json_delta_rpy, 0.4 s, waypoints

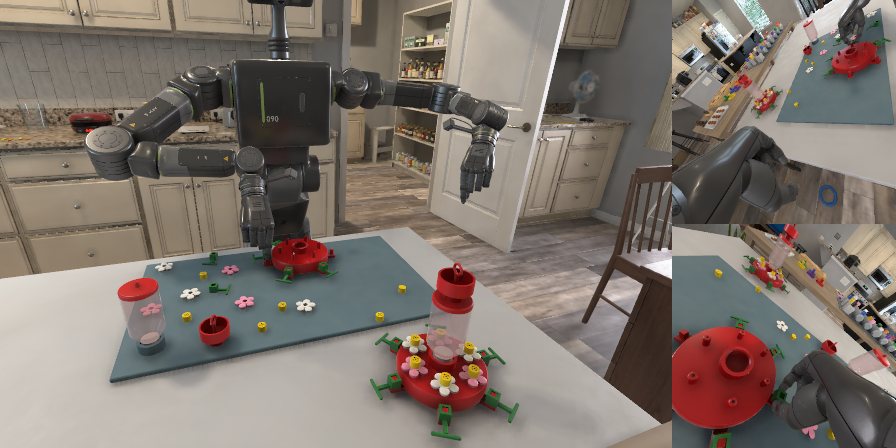R 369 -114 52, 1 0 -100, 100 1 1, 3, tips 15 35 124, 15 61 125, 6 45 64, -10 41 58, -22 41 52. L 412 413 164, 0 -1 -100, -70 71 -1, 16, tips 15 -25 125, 15 -69 125, 6 -43 74, -10 -41 65, -22 -39 60. Base. Camera 1160 -195 462, -87 29 -39, 31 95 2

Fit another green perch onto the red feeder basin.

{"right": {"position": {"x": 0.1, "y": -0.1, "z": -9.4}, "grip": 0.00, "thumb": {"thumb_x": 0.9, "thumb_y": 8.2, "thumb_z": -2.4}, "index": {"index_x": 1.0, "index_y": -7.4, "index_z": -2.0}, "middle": {"middle_x": 0.0, "middle_y": 0.0, "middle_z": -0.1}, "ring": {"ring_x": -0.1, "ring_y": -0.6, "ring_z": 0.7}, "little": {"little_x": 0.6, "little_y": -0.8, "little_z": 0.5}}, "left": {"position": {"x": 0.0, "y": -0.1, "z": 0.0}, "thumb": {"thumb_x": 0.1, "thumb_y": 0.0, "thumb_z": 0.0}, "index": {"index_x": -0.6, "index_y": -0.5, "index_z": 0.0}, "middle": {"middle_x": -0.2, "middle_y": -0.3, "middle_z": -0.4}, "ring": {"ring_x": 0.0, "ring_y": 0.0, "ring_z": 0.2}, "little": {"little_x": 0.9, "little_y": 0.0, "little_z": -0.7}}, "base": {"forward": -0.1, "left": -0.1, "turn_left": 0.0}}
